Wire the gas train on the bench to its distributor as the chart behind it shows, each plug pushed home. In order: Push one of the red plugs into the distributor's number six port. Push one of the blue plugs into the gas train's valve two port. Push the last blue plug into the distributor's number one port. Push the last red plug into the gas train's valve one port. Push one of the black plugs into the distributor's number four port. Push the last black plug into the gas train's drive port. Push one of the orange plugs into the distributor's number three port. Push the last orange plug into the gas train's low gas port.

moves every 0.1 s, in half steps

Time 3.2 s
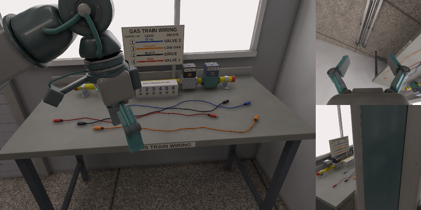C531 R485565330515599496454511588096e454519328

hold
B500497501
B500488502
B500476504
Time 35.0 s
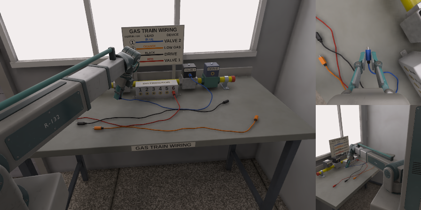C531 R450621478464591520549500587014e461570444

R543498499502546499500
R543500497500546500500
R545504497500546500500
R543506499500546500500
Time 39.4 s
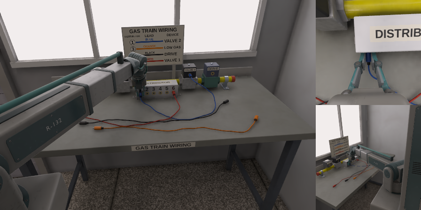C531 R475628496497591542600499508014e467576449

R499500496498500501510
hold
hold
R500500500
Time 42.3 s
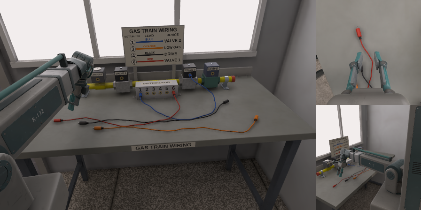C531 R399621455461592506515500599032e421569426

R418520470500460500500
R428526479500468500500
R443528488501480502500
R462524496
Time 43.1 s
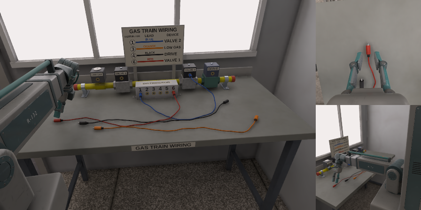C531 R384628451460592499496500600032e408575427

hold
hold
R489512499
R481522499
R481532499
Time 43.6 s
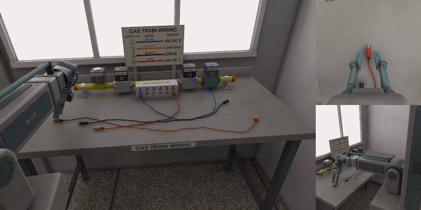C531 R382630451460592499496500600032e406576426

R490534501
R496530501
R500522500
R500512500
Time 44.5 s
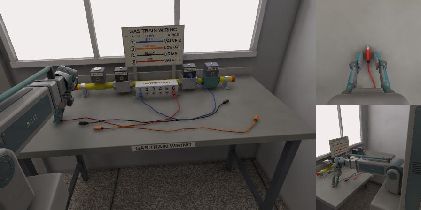C531 R382636451460592499496500600031e405581427

hold
hold
hold
hold
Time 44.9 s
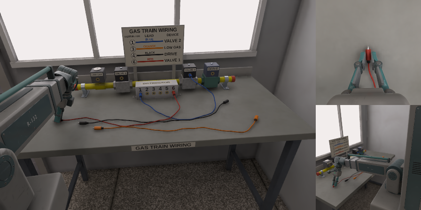C531 R382636451460592498495500600014e405581427

hold
R502484499500504500500
R504464501500508500500
R510440506500520500500
R520426511500532500500
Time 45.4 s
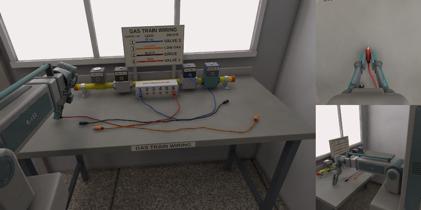C531 R382630451460592501501500600014e406577426

R532424520500542500500
R544428528500544500500
R554440533500544500500
R562448538500542500500
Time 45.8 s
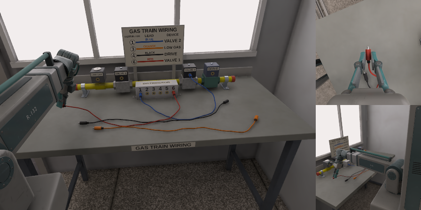C531 R389617456462592511527500596014e411566424

R569460542500544500500
R574468545500544500500
R576476544500544500500
R576482546500542500500
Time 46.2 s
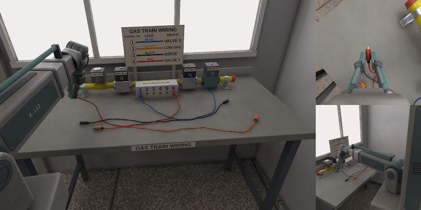C531 R402610463466592521552500585014e420560427

R578488546500542500500
R578492546499544498500
R578494546499544498500
R578496546502544499500
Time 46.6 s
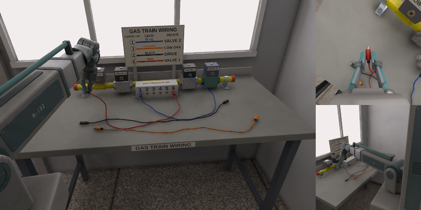C531 R417608472473592529573500568014e428559431

R579496548502544499500
R579498548500544500500
R577498550499544498500
R575498551500542500500
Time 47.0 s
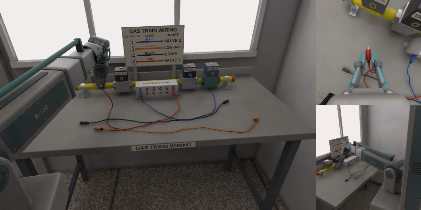C531 R431608481482592535589500545014e436558436

R574500553500542500500
R572502555500542500500
R567506559499544498500
R557508561499540498500
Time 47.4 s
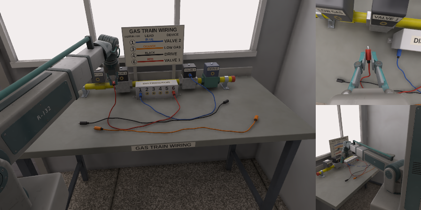C531 R444608491492592539598501520014e443558444

R537512556499528498500
R520514546
R507512533502504499500
R501508520
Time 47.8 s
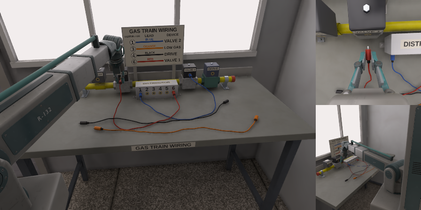C531 R449610500497592539600500508014e445560453

R499504511
R500502506
hold
hold
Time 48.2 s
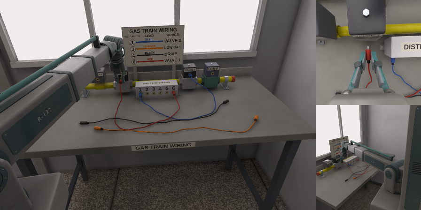C531 R449611501497592540600500508014e445561454

hold
R499498511
R498498523
R497498530
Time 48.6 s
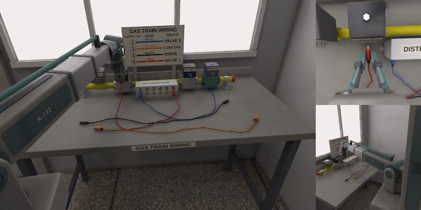C531 R449611504497592540600500508014e445561456

R499500527
R498500523
R497500521
R497500521
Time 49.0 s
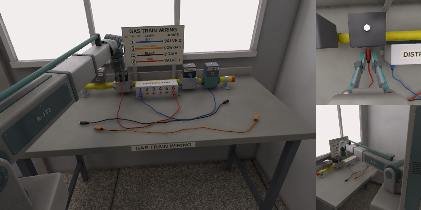C531 R449611508497592539600500508014e445560461

R498500525
R498502525504500501500
R498502525
hold
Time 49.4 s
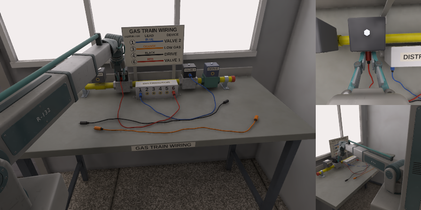C531 R449611510497592539600500508015e445561463

hold
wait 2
R499500513
R500500508502500499500
R499500504
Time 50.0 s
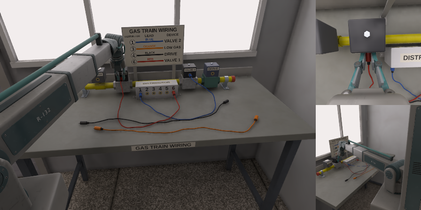C531 R449611510497592539600500508014e445560464

R499500498500500500500
hold
R499500496
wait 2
R499500496500500500510
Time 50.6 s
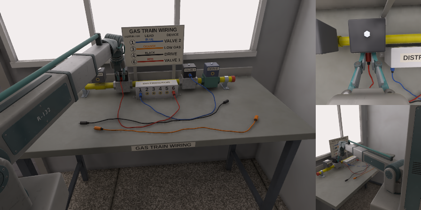C531 R449611510497592540600500507014e445560463

hold
hold
hold
hold
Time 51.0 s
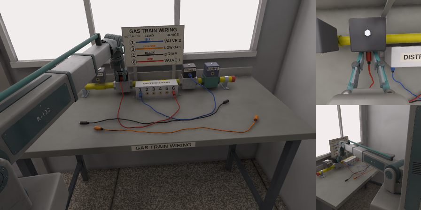C531 R448611510497592540600500507024e444560463

hold
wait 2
R501482487500498500500
R499464471500494500508
R492454453500482500500
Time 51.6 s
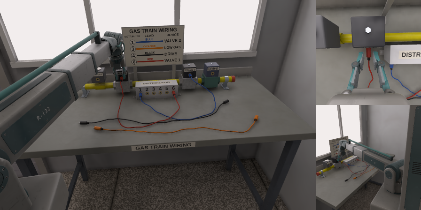C531 R448607507496592540600500510024e445558461

R486460440500468500500
R480476431500460500500
R476488426500456500500
R474498424500456500500
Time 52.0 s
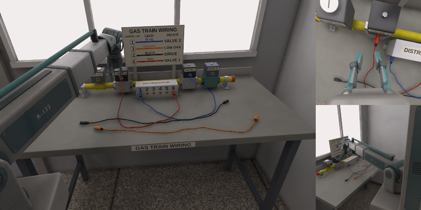C531 R445603494487592538594499534032e446554450

R474506424498454501500
R474512426498454501500
R474516426498456501500
R472518427500456500500
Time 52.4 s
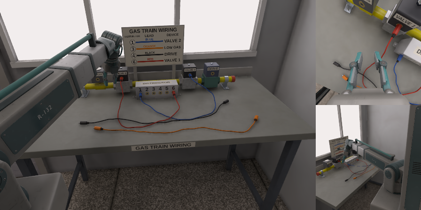C531 R440605480477592532581500559032e446555440

R472518427500456500500
R473520429500454500500
R473522429498456501500
R475522428498456501500
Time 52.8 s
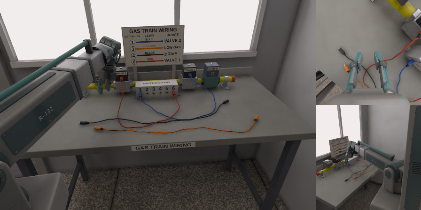C531 R435608467469592524561500579032e446558430

R475524428498456501500
R475526428500454500500
R474532430500454500500
R473536435500456500500
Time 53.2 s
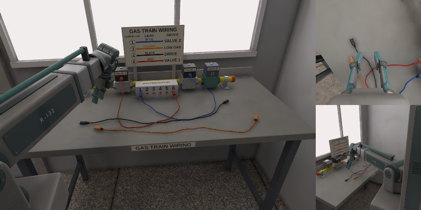C531 R430614454464592515536500593032e444562423

R472540439498456501500
R464546449498456501500
R457548462500458500500
R455546477500466500500
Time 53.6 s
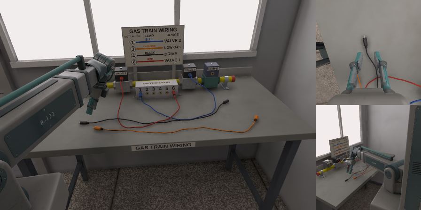C531 R424622445461592504510500599032e440569419

R456540489500478500500
R467530498500488500500
R477520500
R488510501
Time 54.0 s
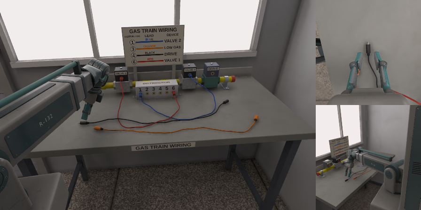C531 R418627445461592501502500600032e435574420

R494506500
R496502501
hold
hold
hold
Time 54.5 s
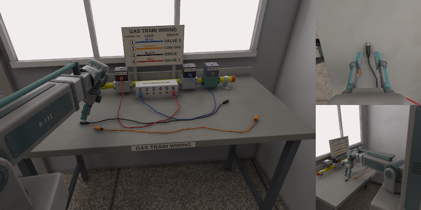C531 R417628445461592501502500600032e434575420

R490512501
R482522501500502500500
R481532499
R489536499
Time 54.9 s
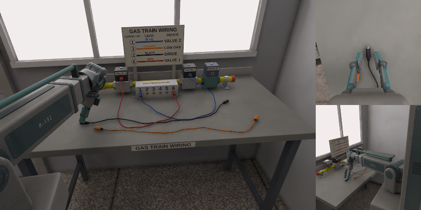C531 R414632445461592501503500600032e432577420

R498530499
R500522500
R501512502
hold
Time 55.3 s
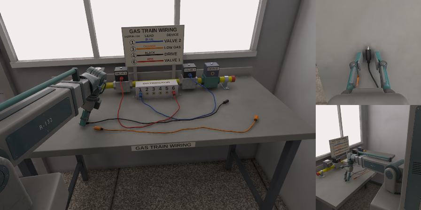C531 R414636445461592502503500600032e432581419

hold
R500500500500500500468
hold
hold
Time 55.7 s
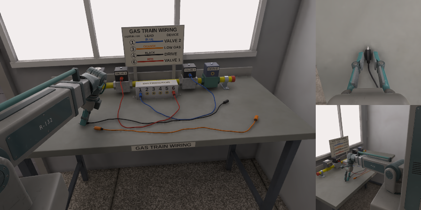C531 R414636445461592502503500600018e432581420

hold
hold
hold
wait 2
R502480499500504500500
